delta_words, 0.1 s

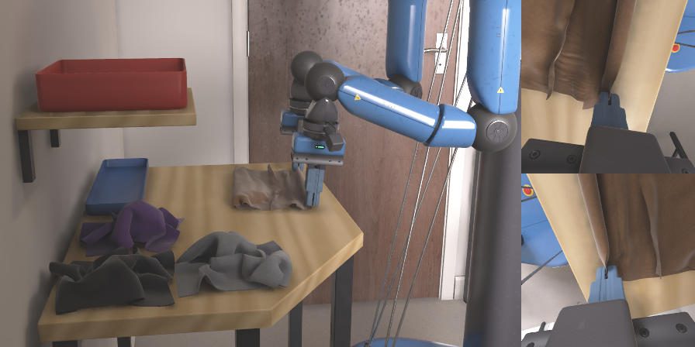R 85 381 1458, -9 100 -1, -100 -9 -4, 2. L 98 380 1203, -9 100 0, 100 9 4, 2. Base. Camera 402, 0 27 96, 100 0 0

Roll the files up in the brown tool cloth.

R left 6 up 16 cw 1 tipleft 4 close 2 L left 5 up 18 near 1 tipleft 4 close 2 B500500500
